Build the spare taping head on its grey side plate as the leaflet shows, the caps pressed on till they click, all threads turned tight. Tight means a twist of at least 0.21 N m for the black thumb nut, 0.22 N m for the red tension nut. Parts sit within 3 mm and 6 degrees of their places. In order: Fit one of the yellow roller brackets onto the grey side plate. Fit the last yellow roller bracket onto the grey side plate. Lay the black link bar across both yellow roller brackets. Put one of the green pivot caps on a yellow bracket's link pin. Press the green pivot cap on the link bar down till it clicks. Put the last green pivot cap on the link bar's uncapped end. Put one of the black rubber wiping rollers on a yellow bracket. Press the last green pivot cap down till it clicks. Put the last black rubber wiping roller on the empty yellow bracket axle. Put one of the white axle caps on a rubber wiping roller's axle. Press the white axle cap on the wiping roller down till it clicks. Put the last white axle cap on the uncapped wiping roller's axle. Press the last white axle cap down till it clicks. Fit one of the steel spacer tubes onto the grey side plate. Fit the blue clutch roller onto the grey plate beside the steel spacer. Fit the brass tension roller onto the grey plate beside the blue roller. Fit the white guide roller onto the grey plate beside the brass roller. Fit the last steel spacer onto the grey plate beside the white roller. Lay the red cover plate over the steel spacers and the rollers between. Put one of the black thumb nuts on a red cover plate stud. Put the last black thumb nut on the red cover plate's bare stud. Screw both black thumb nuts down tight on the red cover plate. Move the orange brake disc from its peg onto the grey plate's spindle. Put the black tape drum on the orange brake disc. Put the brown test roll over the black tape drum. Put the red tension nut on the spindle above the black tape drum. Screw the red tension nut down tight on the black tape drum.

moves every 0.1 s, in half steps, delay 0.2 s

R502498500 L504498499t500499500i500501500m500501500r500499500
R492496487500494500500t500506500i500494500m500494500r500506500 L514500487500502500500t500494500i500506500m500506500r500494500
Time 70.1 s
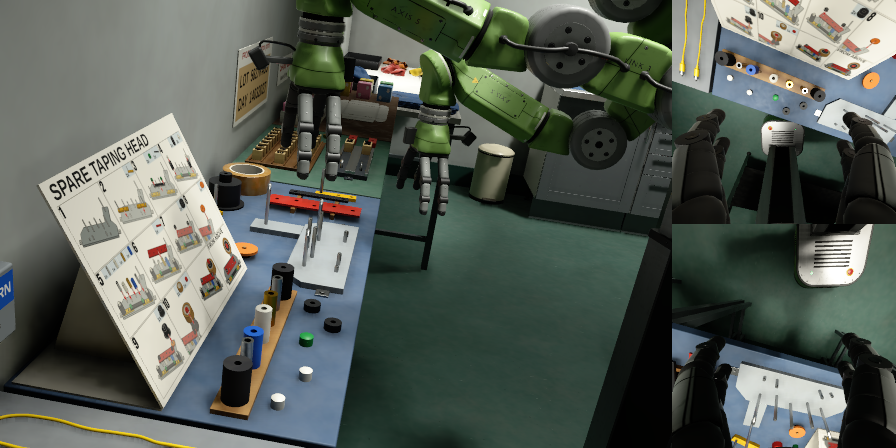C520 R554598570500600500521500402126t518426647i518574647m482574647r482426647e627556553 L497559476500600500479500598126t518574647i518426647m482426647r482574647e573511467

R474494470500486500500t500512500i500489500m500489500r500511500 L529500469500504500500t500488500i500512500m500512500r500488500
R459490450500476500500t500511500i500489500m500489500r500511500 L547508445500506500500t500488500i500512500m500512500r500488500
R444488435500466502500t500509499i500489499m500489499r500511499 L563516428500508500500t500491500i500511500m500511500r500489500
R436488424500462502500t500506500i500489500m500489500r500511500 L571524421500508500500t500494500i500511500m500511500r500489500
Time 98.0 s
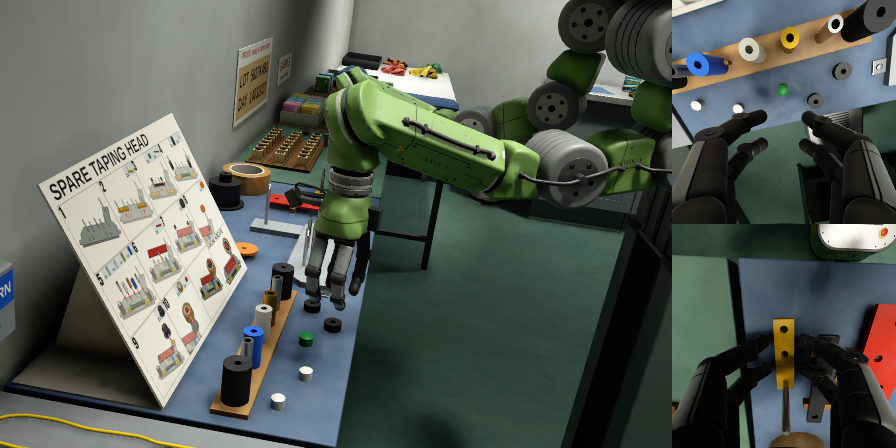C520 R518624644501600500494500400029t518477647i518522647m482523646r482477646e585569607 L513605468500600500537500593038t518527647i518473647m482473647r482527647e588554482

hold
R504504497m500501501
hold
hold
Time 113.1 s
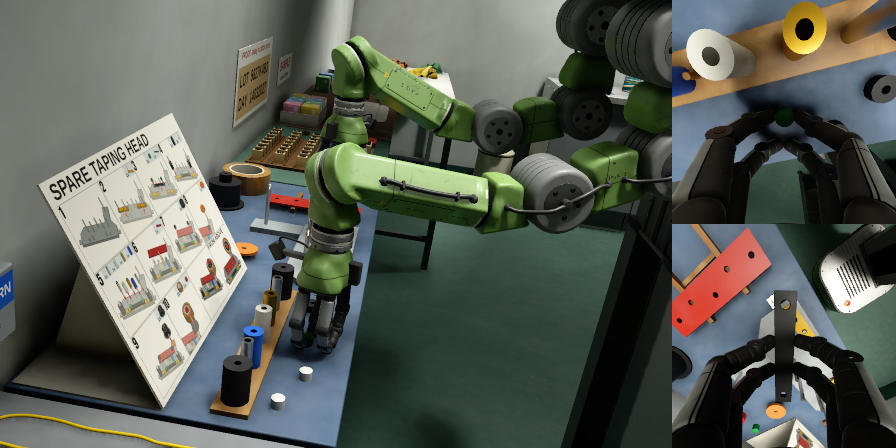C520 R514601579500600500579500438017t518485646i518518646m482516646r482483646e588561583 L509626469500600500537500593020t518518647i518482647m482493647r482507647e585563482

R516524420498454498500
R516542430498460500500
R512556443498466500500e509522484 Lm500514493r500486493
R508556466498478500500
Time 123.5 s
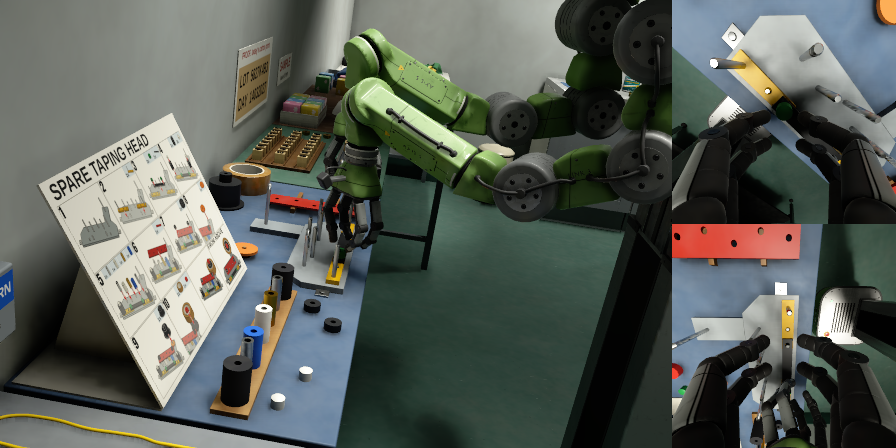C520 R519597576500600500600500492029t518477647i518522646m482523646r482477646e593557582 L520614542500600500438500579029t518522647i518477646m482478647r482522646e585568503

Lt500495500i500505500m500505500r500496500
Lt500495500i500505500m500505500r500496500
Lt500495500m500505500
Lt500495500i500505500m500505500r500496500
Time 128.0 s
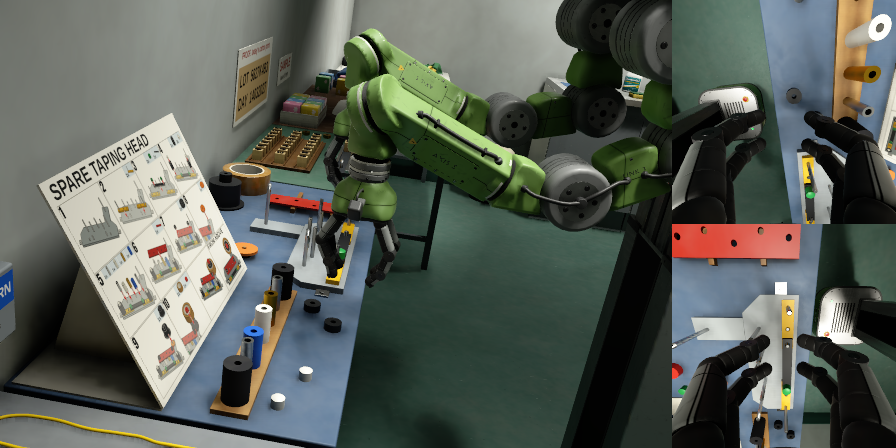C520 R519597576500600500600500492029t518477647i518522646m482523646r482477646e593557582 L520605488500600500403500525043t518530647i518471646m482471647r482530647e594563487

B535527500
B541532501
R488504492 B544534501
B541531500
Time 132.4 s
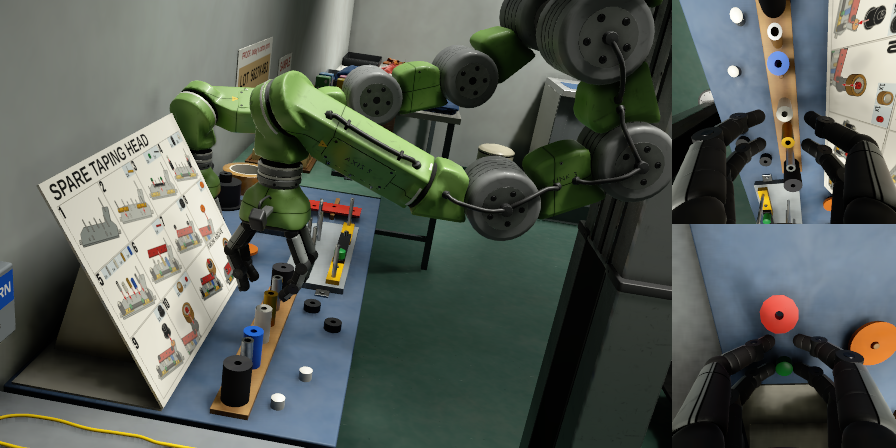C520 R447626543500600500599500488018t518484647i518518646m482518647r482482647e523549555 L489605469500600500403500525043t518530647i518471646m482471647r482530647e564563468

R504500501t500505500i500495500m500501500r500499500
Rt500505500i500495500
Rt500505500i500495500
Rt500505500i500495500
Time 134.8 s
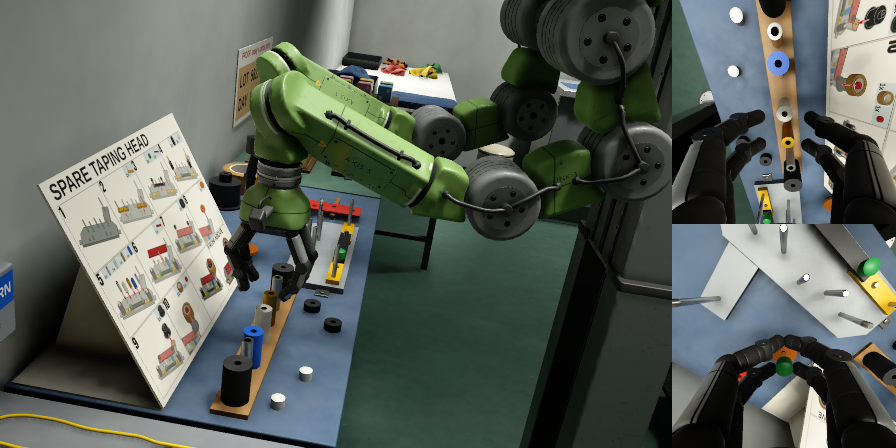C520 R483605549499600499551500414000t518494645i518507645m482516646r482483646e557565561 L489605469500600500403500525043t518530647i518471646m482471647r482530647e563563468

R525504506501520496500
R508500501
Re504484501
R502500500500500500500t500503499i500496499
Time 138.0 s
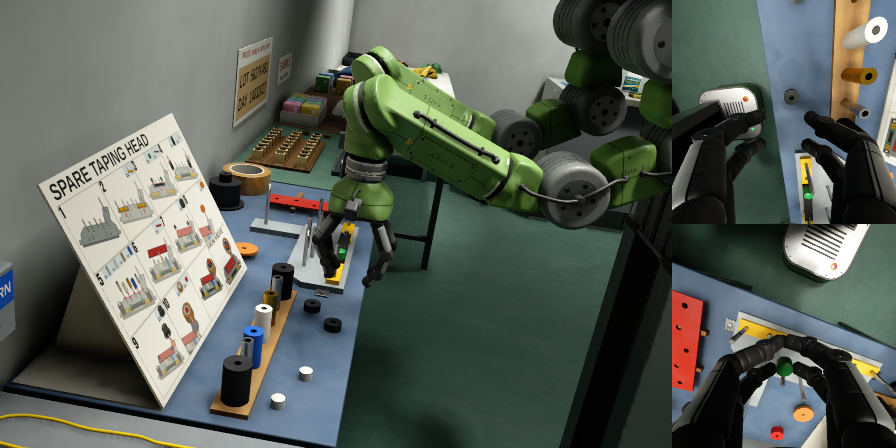C520 R524604569500600500527500404000t518494646i518508646m482516646r482483646e597566581 L519605487500600500403500525043t518530647i518471646m482471647r482530647e593562487

R499542496 L411510550
R502532498 L417516549
R504518499 L438520539
L462518525
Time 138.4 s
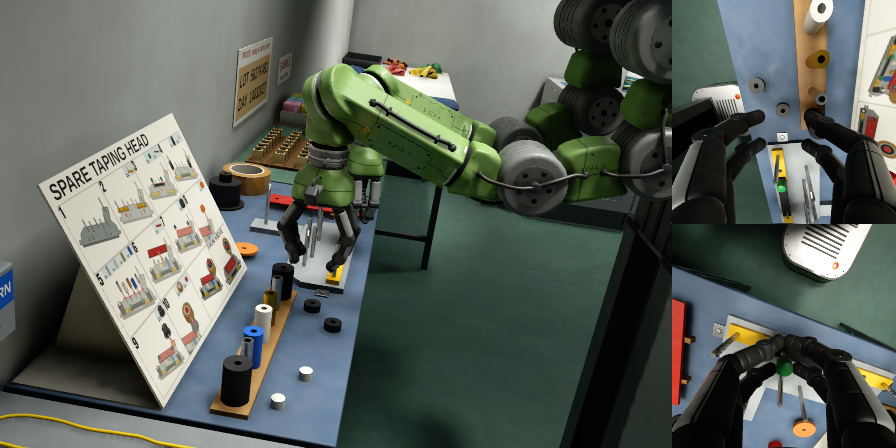C520 R524613569500600500527500404000t518494646i518508646m482516646r482483646e597569581 L503605497501600500403501525043t518530647i518471646m482471647r482530647e577560490

L484510511
hold
hold
L502500500
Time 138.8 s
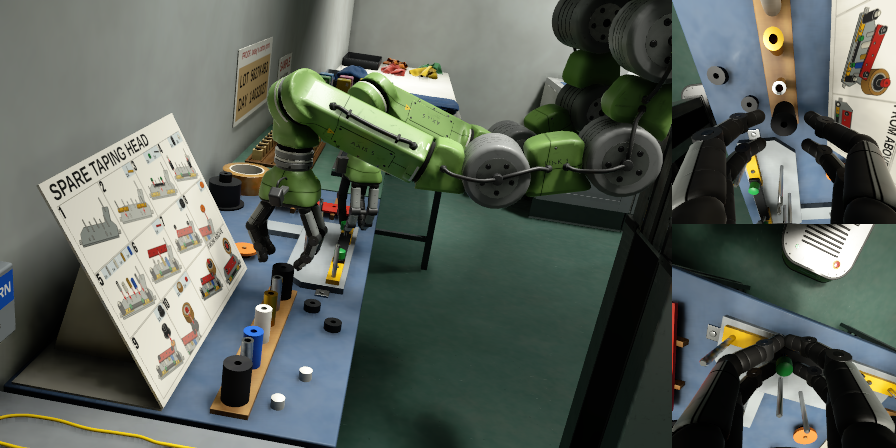C520 R524615568500600500527500404000t518494646i518508646m482516646r482483646e598571581 L493609503501600500403501525043t518530647i518471646m482471647r482530647e567560493

hold
hold
hold
hold
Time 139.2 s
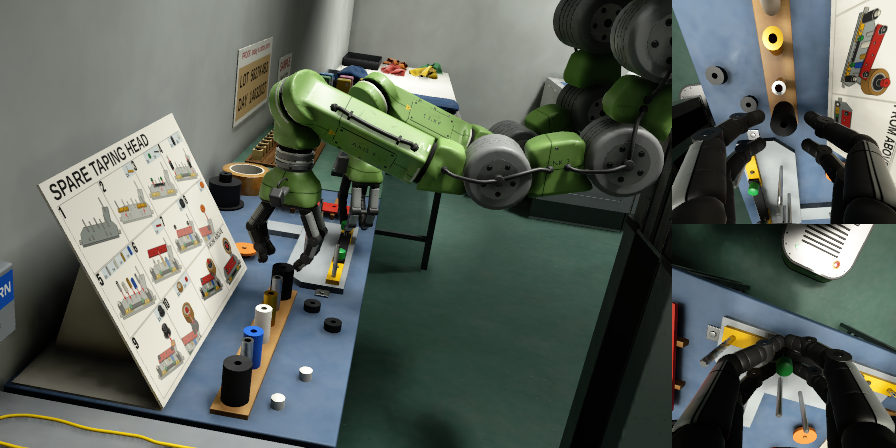C520 R524615568500600500527500404000t518494646i518508646m482516646r482483646e598571581 L493609503500600500403500525043t518530647i518471646m482471647r482530647e568560493

R504500501500500502500
R505502503
R505504503
R504506501
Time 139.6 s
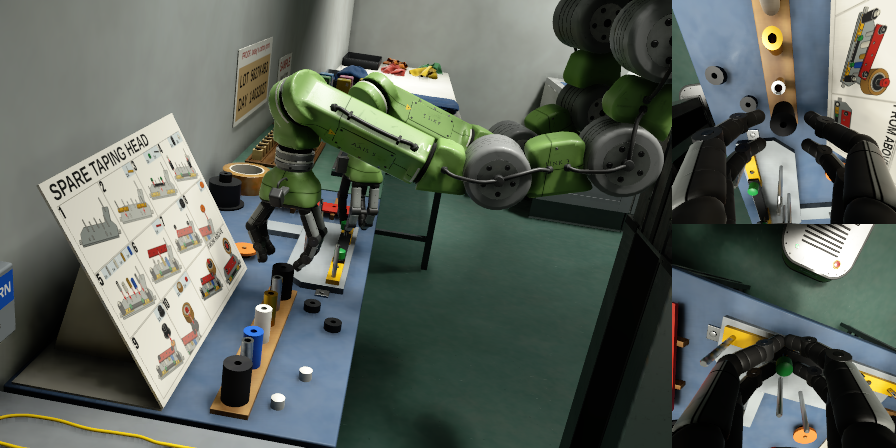C520 R524616569500600500527500404000t518494646i518508646m482516646r482483646e599571581 L492609503500600500403500525043t518530647i518471646m482471647r482530647e568560493

R502508500
R502508500
R502506502
R502506500
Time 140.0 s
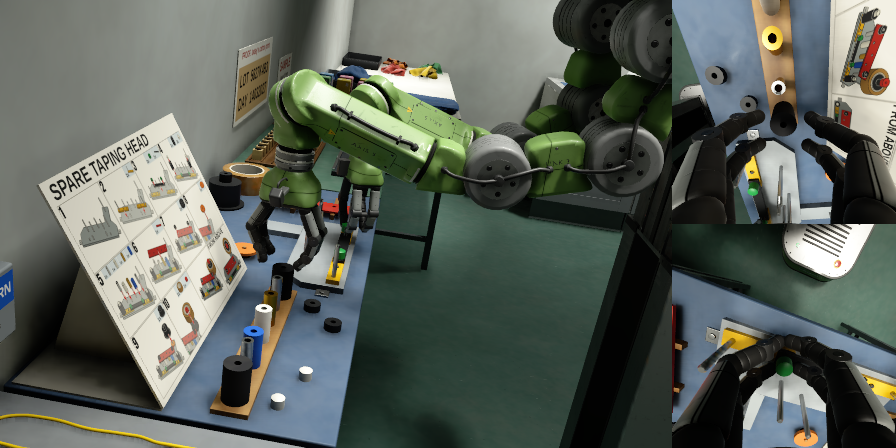C520 R524617569499600500527500404000t518494646i518508646m482516646r482483646e599572581 L492609503500600500403500525043t518530647i518471646m482471647r482530647e568560493

R502504500
hold
R502500502498500502500
hold
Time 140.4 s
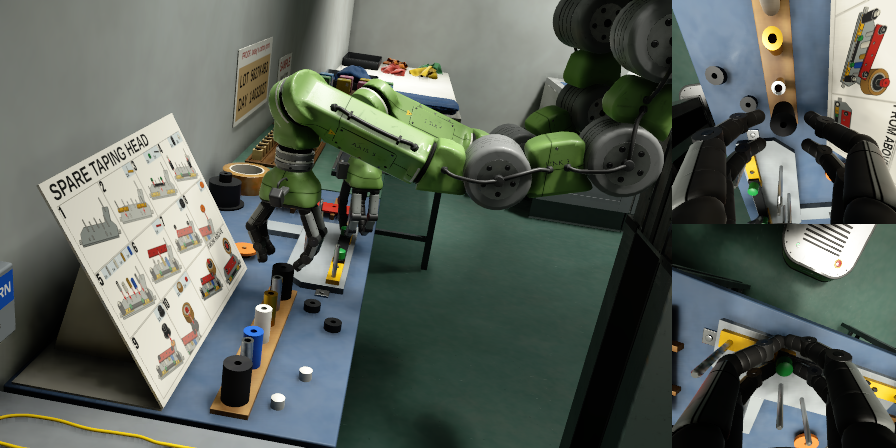C520 R524618569499600500527500404000t518494646i518508646m482517646r482483646e599572581 L492609503500600500403500525043t518530647i518471646m482471647r482530647e568560493

R502498500500500500500
R502498500
hold
hold
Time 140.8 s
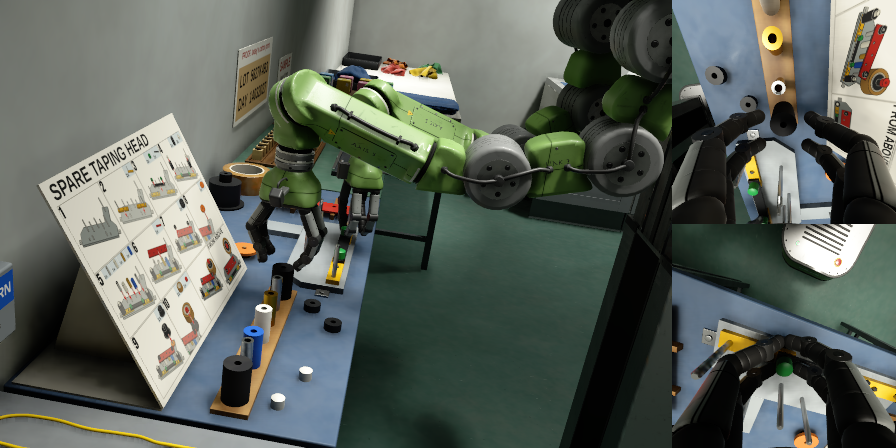C520 R524619569499600499527500404000t518494646i518508646m482517646r482483646e600572581 L493609503500600500403500525043t518530647i518471646m482471647r482530647e568560493

hold
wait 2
L504508501t500498500i500501500m500502500r500498500
R502500500500498500500t500499500i500499499m500497499r500503499 L505518503500498500500t500495500i500505500m500505500r500495500
Rt500491501i500507501m500501500r500499500 L504526501
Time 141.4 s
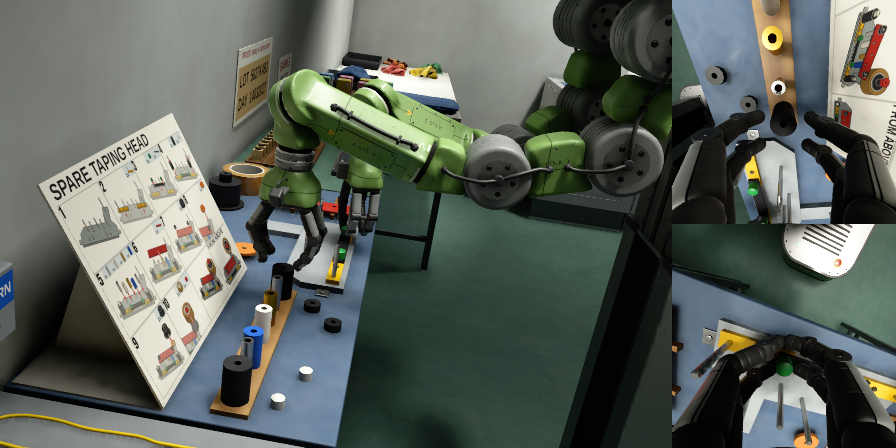C520 R524619569499600499527500404000t518494646i518508646m482517646r482483646e600572581 L492609503500600500403500525043t518530647i518471646m482471647r482530647e568560493

R502496500t500485501i500514501m500505500r500495500 L502526500t500495500i500505500m500505500r500495500
R502486502t500485501i500514501m500506500r500494500 L502522500t500495500i500505500m500505500r500495500
R502476502500502500500t500491500 L502514502t500495500i500505500m500505500r500495500
R504476499 Lt500495500i500505500m500505500r500495500
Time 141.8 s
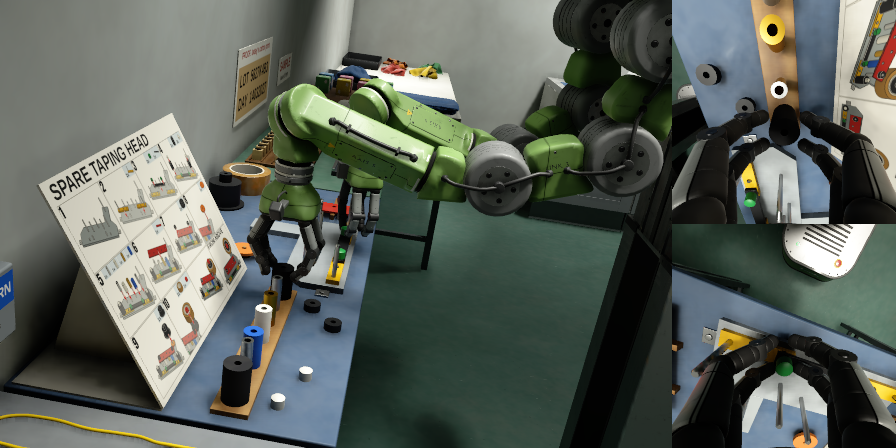C520 R524618569499600499528500404016t518484647i518515647m482519647r482481647e600572581 L493615503501600500403500524032t518524646i518476646m482476647r482524647e568563493

R504482499502500498500m500501500r500499500 Lt500495500i500505500m500505500r500495500
R502490500 Lt500495500i500505500m500505500r500495500
R502496500500500498500 L502500500t500495500i500505500m500505500r500495500
Lt500501500i500505500m500505500r500495500
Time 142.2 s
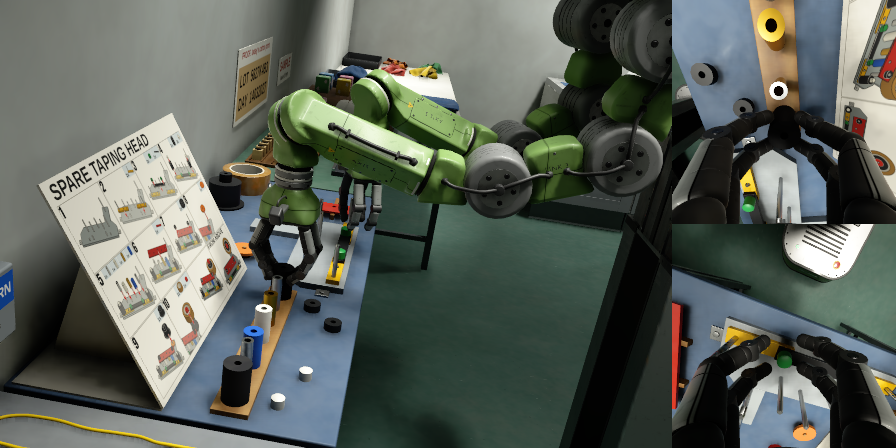C520 R525614569500600500527500404028t518478647i518522647m482523647r482477647e599570581 L493616504500600500403500524021t518518647i518481647m482482647r482519647e569564493

Li500499500m500502500r500495500
Li500499500m500499500r500495500
Lt500497499i500504499m500503499r500497499
Lt500492497i500511496m500510496r500491496
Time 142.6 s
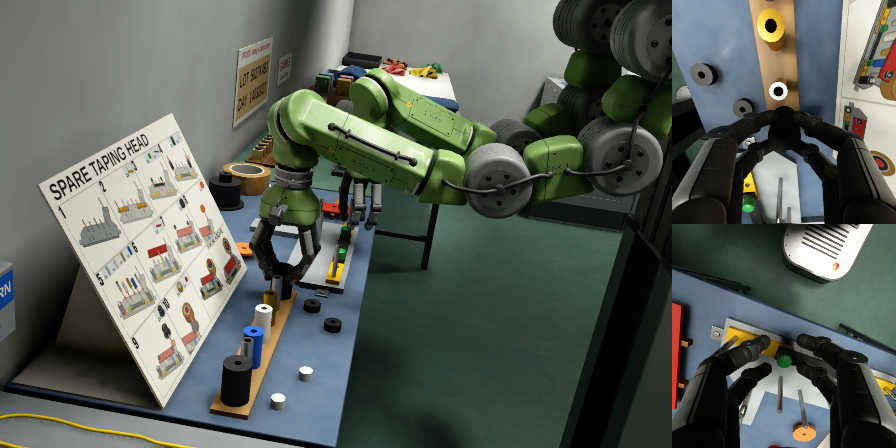C520 R525614569500600500527500404029t518478647i518522647m482523647r482477647e598570581 L493616503500600500403500524017t518517647i518484647m482485647r482514647e569564493

Lt500489496i500516494m500516494r500487493
Rt500503500i500497500m500497500r500503500 Lt500489496i500517493m500516493r500485493
R502500500t500505500i500495500m500495500r500505500 Lt500489496
R500502500500498500500t500505500i500495500 Lm500514494
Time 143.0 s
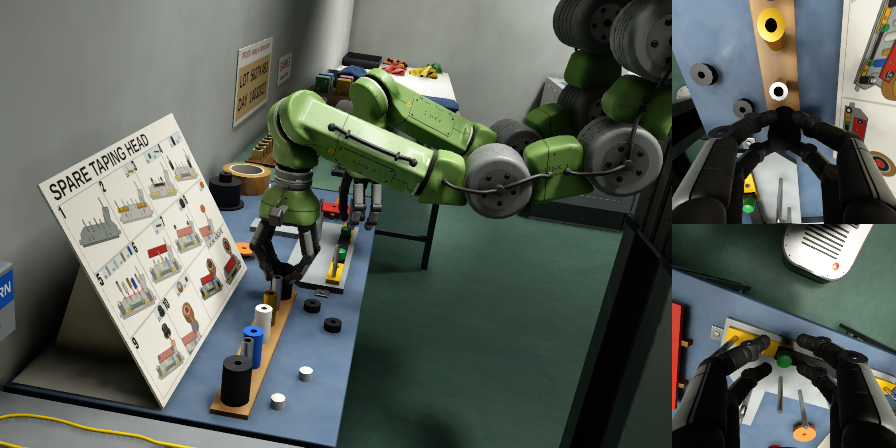C520 R525614569501600500527500404029t518478647i518522647m482523647r482477647e598570581 L493616503500600500403500524013t519515646i518486646m482488646r482511646e569564493

Rt500505500i500495500m500495500r500505500 Lr500486494
R502500502t500505500i500495500m500495500r500505500
Rt500505500i500495500m500495500r500505500
Rt500505500i500495500m500495500r500505500
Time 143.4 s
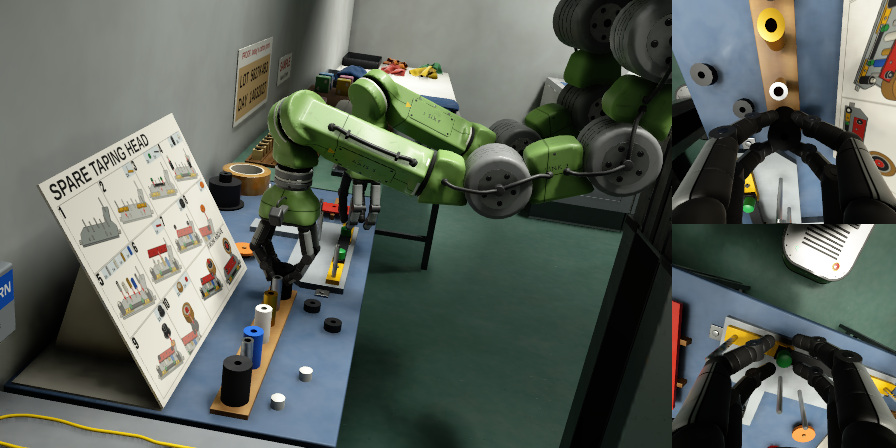C520 R524614569501600500528500404017t518484647i518517647m482517647r482482647e598570581 L493616504500600500403500524013t519515646i518486646m482488646r482511646e569564493

Rt500505500i500495500m500495500r500505500
R502500500t500505500i500495500m500495500r500505500
R502506500t500505500i500494500m500495500r500505500
R502512500500502500500t500505500i500494500m500495500r500505500
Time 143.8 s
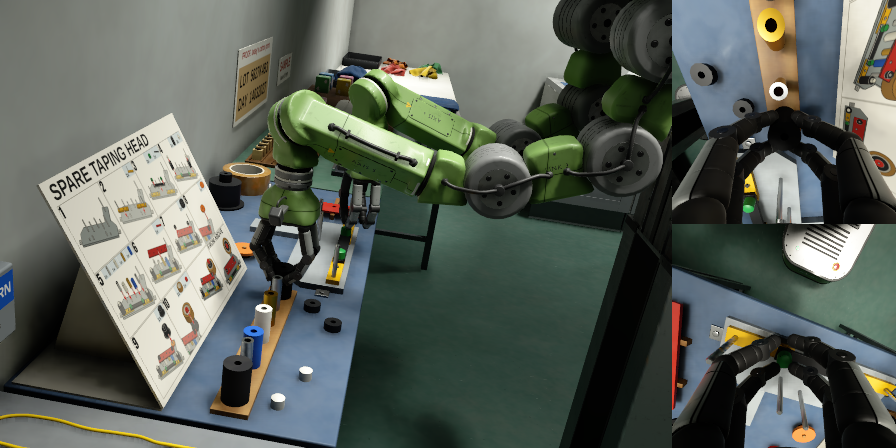C520 R524614569501600500528500404006t518489647i518512647m482512647r482487647e598570581 L493616503500600500403500524013t519515646i518486646m482488646r482511646e569564493

R502514500m500495500r500505500
R504522501t500504497i500492496m500492496r500508496
R504528501t500502498i500495497m500494497r500506497
R504534501t500502498
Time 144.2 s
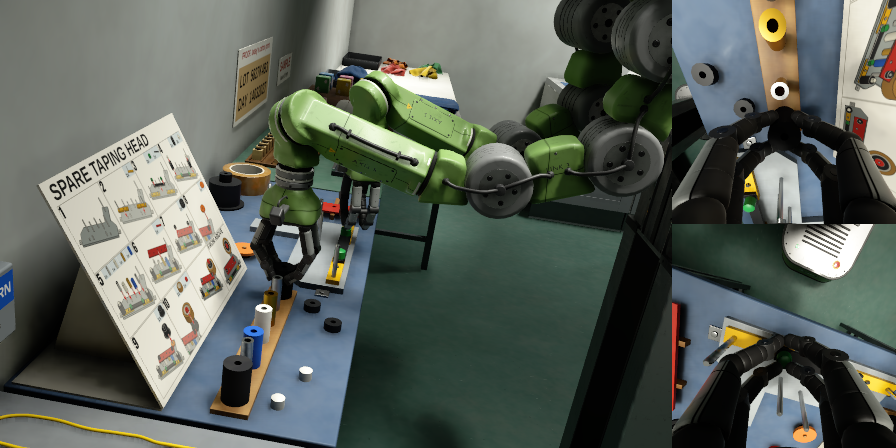C520 R524615569500600500527500404000t518494647i518507648m482509647r482490647e598570581 L493616503500600500403500524013t519515646i518486646m482488646r482511646e569564493

R502534502
R502536502501500496500m500494499
R502536502
hold
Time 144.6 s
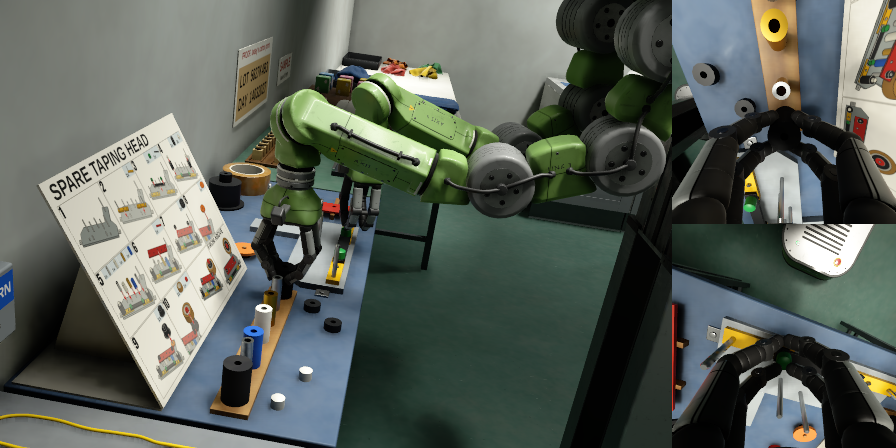C520 R524616569498600499527500404000t518494646i518506646m482510645r482489645e599571581 L493616503500600500403500524013t519515646i518486646m482488646r482511646e568564493

hold
R502518502t500499500i500500499m500498501r500503501 L498482500
R502500502t500483502i500516502m500513503r500487503 L498462502
R502480502t500466501i500534501m500531502r500470502 L502442514500498500500
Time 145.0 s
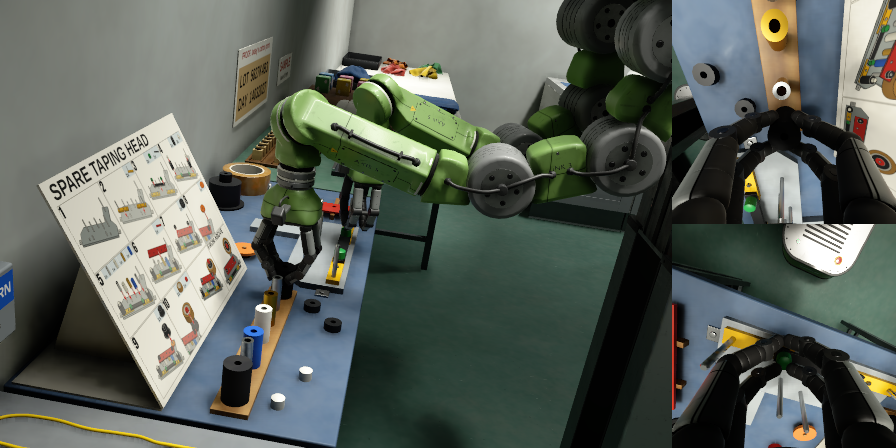C520 R524616569497600499527500404000t518493646i518506646m482510645r482489645e599572581 L494616503500600500403500524013t519515646i518486646m482488646r482511646e568564493

R502460502t500464500i500538500m500536501r500465501 L511426530500496500500
R505442503r500474499 L523422553500494500500
R502438514500502500500e488456502 L533432573500490500500e498482514
R493444542500508500500 L536448589500488500500
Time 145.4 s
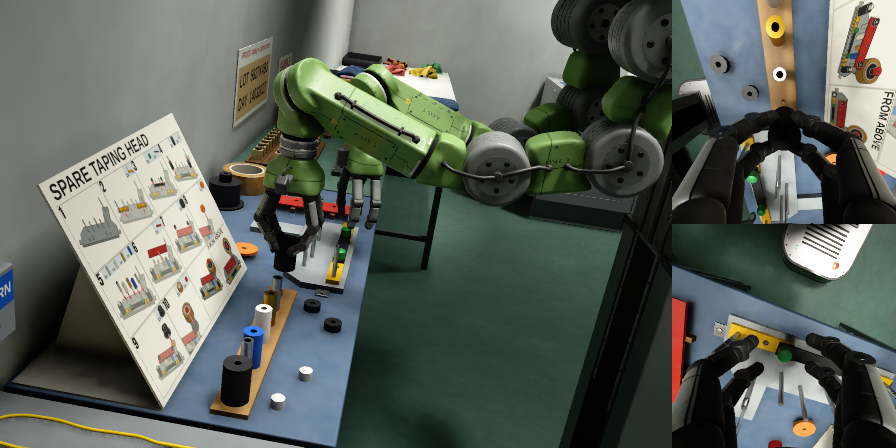C520 R524610569500600500527500404062t518460648i518538648m482538648r482462648e598569581 L494603508500600500402500522013t519515646i518486646m482488646r482511646e568559494

R482456572500512500500 L535464597500488498500
R475468590500514498500 L534478602500486498500
R473474598502516498500 L532482602500486498500
R473482600502516500500 L536488601502486498500t499489496i501516493m501513495r501487495
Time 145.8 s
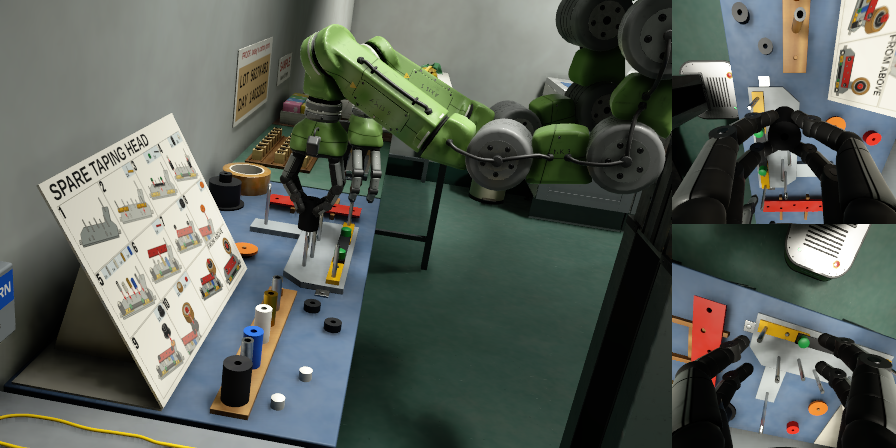C520 R522599580500600499521499402077t518454647i518546647m482546647r482454647e596561583 L502592527500600500401500514013t519515646i518486646m482488646r482511646e570556501

R474486598500516502500 L540492601502486500500
R476488598500518502500 L540496601502486500500
R477492599502516502500 L540500601502486500500
R475494600502516502500 L538504601502486500500
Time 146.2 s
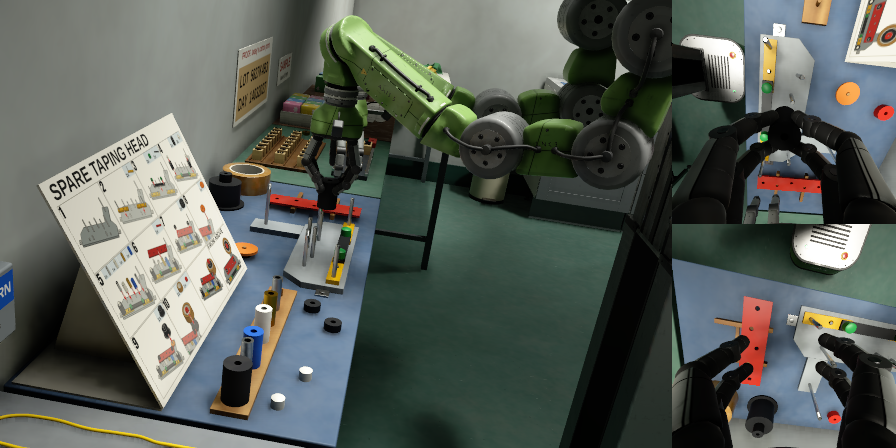C520 R515596602501600499509499400077t518454647i518547647m482546647r482454647e589557590 L509590550500600500400500502013t519515646i518486646m482488646r482511646e571554511

R474498598502516500500e465470543 L536508599502486500500
R476500594502516500500 L535512595502488500500
R477502587502516502500 L534514588502488500500
R483506568502512502500 L528514568502490502500
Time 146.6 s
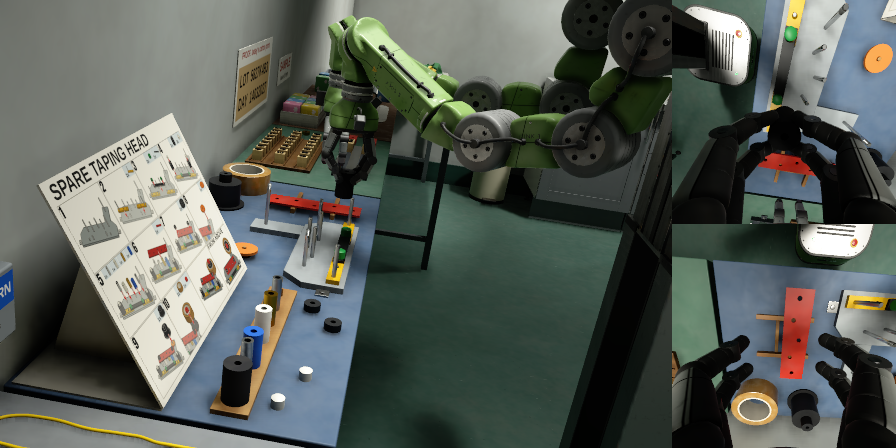C520 R510595624501600499496499400077t518454647i518547647m482546647r482454647e581552599 L517592572500600500400500492013t519515646i518486646m482488646r482511646e571556522

R489508543502508502500 L520514543502494502500
R495506517 L511508518
R500500502
L501498496500500500500
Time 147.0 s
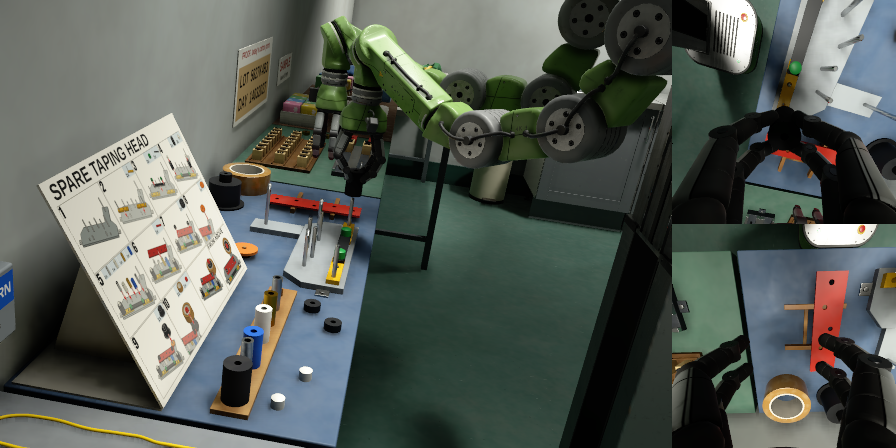C520 R506597638501600499488499401077t518454647i518547647m482546647r482454647e575550606 L522596586500600500401500486013t519515646i518486646m482488646r482511646e572557531

L501498496
hold
hold
hold
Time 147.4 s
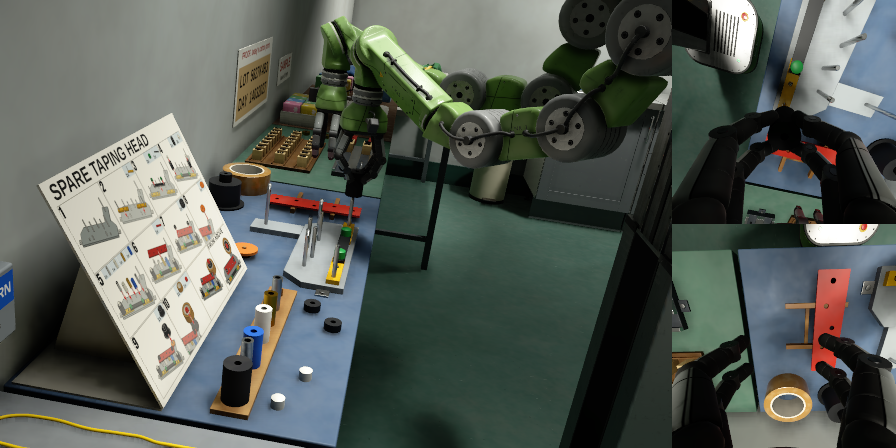C520 R506597638501600500488500401077t518454647i518547647m482546647r482454647e575550607 L523596586500600500401500485013t519515646i518486646m482488646r482511646e572557531

hold
hold
hold
R503498495 L501496496t499488495i501516493m501513495r501488495
L503498493i501516493m501513495r501488495
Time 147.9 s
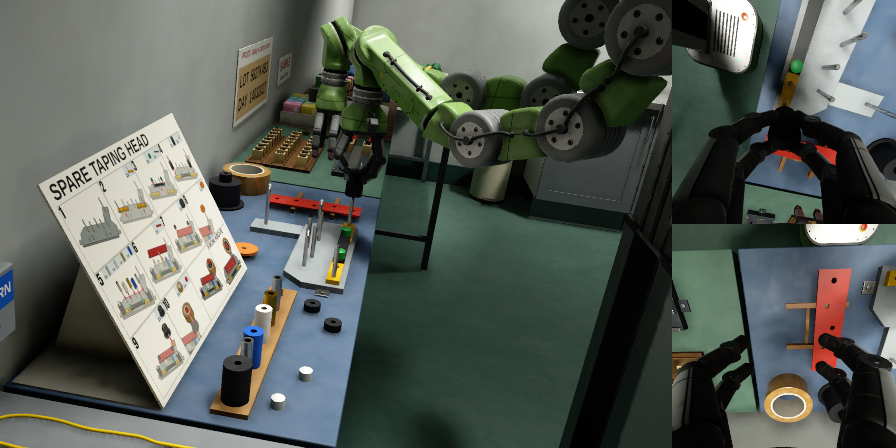C520 R506597638501600500488500401077t518454647i518547647m482546647r482454647e575550607 L522596586500600500401500486013t519515646i518486646m482488646r482511646e572557531

R501496496 Li501516493m501513495r501488495
Li501516493m501513494r501488495
R502498498 L502498498i501516493m501514494r501488495
Li501516493m501514494r501488495
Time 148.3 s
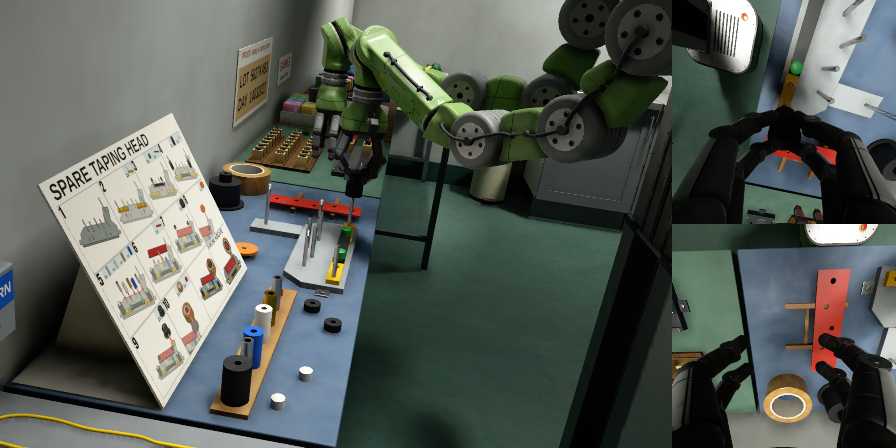C520 R506597638501600500488500401077t518454647i518547647m482546647r482454647e575550606 L523596586500600500401500486013t518515646i518486646m482488646r482511646e572557531

Li501516493m501513495r501488495
L502502500i501516493m501513495r501488495
L502506500i501516493m501513495r501488495
L502506498i501516493m501513494r501488495
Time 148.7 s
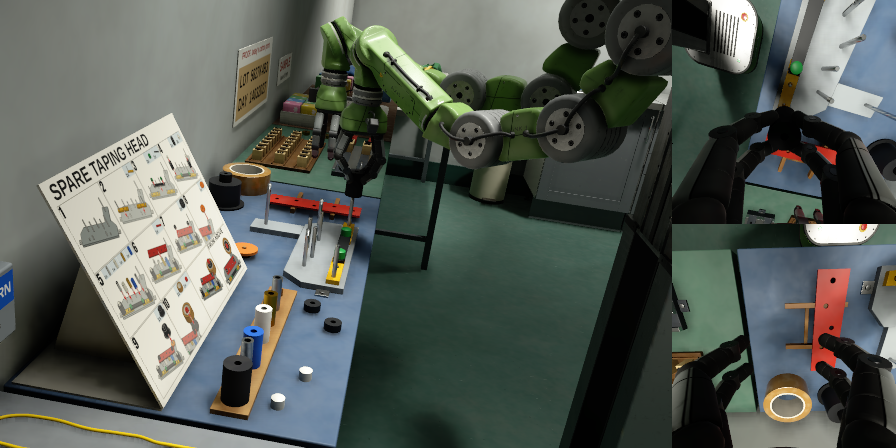C520 R506597638501600500488500401077t518454647i518547647m482546647r482454647e575550606 L522596586500600500401500486013t518515646i518486646m482488646r482511646e572557531

L502506498i501516493m501513494r501488495
L502506498i501516493m501513494r501488495
L504504497i501516493m501513495r501488495
Li501516493m501513495r501488495
